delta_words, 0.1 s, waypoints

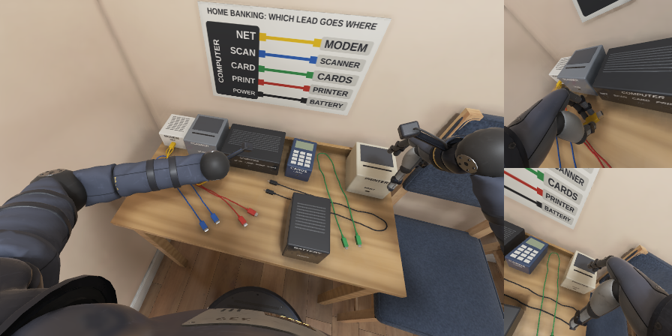R 350 434 312, -13 99 5, 40 0 91, 96, tips 15 -12 123, 23 106 124, 6 106 125, -10 41 66, -21 39 60. L -110 612 421, 12 99 8, 52 1 -85, 11, tips 16 -36 123, 23 -63 125, 5 -62 124, -10 -43 56, -22 -41 51. Base. Head 9 54. Camera 684, 0 81 58, 100 0 0

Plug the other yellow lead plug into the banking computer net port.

R left 1t500500500i499500500m499500500r500500500l501499501 L right 2 down 6 away 6 ccw 7 tipright 1 close 11t503474488i498515495m500513494r500500500l500500500 B500500500 E500500
